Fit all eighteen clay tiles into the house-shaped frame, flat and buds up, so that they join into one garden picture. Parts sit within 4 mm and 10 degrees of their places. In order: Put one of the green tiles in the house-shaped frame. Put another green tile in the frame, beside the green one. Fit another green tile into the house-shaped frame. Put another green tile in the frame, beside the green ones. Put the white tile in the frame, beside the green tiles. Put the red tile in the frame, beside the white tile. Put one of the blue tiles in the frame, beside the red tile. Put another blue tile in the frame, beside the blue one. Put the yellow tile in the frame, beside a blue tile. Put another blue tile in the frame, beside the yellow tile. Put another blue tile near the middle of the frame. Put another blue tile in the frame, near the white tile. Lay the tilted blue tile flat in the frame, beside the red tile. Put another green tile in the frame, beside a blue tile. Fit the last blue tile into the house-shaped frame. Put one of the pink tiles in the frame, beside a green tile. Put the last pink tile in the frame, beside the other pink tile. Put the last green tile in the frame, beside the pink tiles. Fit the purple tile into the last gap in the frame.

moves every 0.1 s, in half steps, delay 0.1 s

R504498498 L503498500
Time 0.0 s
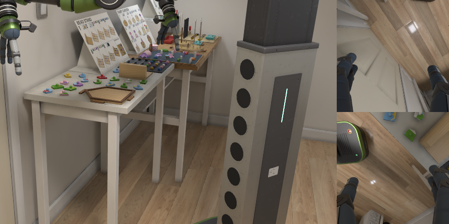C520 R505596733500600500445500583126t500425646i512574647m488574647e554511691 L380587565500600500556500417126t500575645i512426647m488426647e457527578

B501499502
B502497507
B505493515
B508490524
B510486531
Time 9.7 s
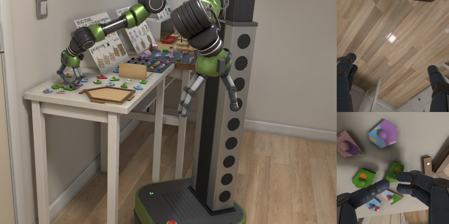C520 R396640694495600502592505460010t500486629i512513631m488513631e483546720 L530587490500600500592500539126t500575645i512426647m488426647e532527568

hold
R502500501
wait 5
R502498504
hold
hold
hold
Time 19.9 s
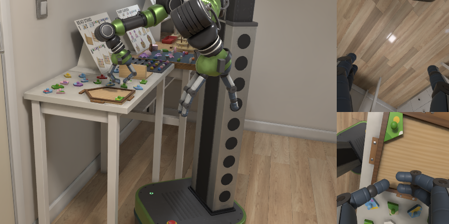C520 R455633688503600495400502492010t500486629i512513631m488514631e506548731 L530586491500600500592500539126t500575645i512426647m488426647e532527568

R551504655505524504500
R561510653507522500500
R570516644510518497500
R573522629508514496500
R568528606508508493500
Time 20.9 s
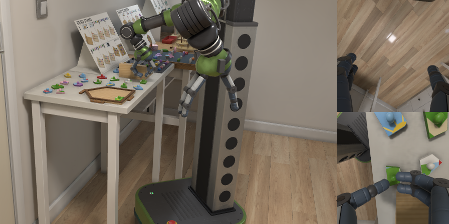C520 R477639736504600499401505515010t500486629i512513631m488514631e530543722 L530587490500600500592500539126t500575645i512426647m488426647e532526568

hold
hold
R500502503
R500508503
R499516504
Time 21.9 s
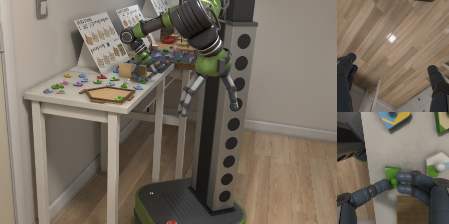C520 R477644737505600500401505515010t500486629i512513631m488514631e528544722 L530587490500600500592500539126t500575645i512426647m488426647e532526568

hold
R502502501
hold
Rm500499500
hold
Rt500505500i500495500m500495500
Rm500495500
Ri500495500m500495500
Rt500499500i500498500m500495500
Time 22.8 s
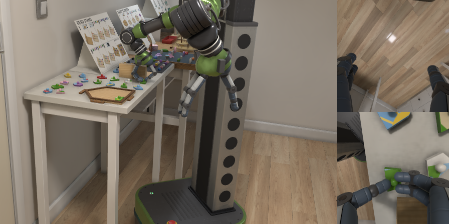C520 R477645737505600500401505515004t500489629i512510631m488510631e528544722 L530587490500600500592500539126t500575645i512426647m488426647e532526568

Rt500501499m500499499
Rt500502499i500499499
hold
hold
R500498503
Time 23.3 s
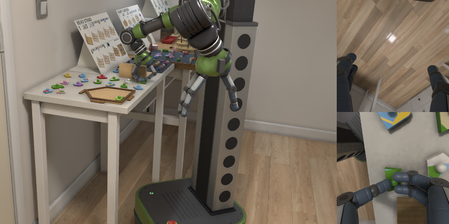C520 R477645737505600500401505515002t500490629i512509630m488509630e528544722 L530587490500600500592500539126t500575645i512426647m488426647e532526568

R500496503
R500490503
R500484503
R502482501
hold
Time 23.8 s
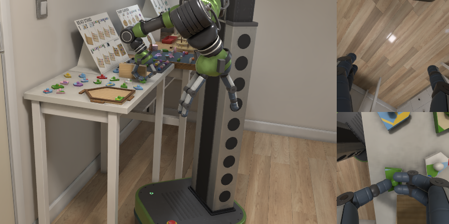C520 R477643737505600500401505515002t500490629i512509630m488509630e528544722 L530587490500600500592500539126t500575645i512426647m488426647e532526568

hold
hold
R500500503
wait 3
R500488503
R500476500500502500500
R488466489500510503500
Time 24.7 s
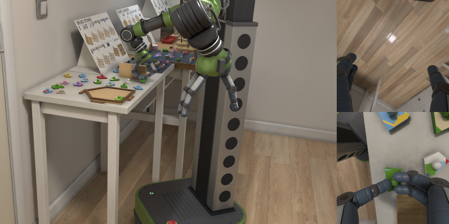C520 R477642737505600500401505515002t500490629i512509630m488509630e529544722 L530587490500600500592500539126t500575645i512426647m488426647e532526568

R473464473499522504500
R452466447497540508500
R437470428494556508500
R428478412492566507500
R427482403491570506500
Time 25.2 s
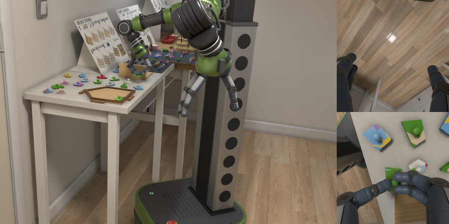C520 R470635730501600499406501534002t500490629i512509630m488509630e531544724 L531587490500600500592500539126t500575645i512426647m488426647e532526568

R430488396490574503500
R434490391489576502500
R442494387488576499500
R449496385487576498500
R457500381488576496500
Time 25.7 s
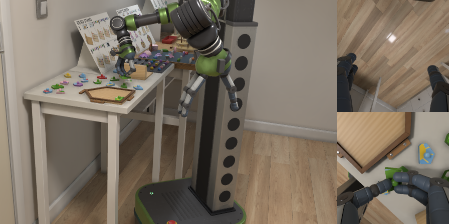C520 R455632707497600495436502577002t500490629i512509630m488509630e526545731 L530587490500600500592500539126t500575645i512426647m488426647e532526568

R462504380489576494500
R469506377492576494500
R475510377495574494500
R482514380498570493500
R488516389499564494500
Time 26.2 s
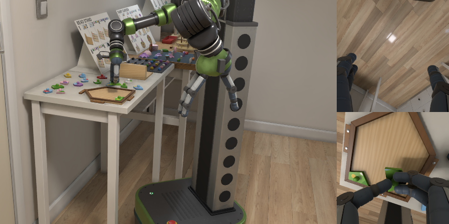C520 R447633681498600492486507599002t500490629i512509630m488509630e519546736 L530587490500600500592500539126t500575645i512426647m488426647e532526568

R495520406501554496500
R498524426501542496500
R499526454500526497500
R501526478
hold
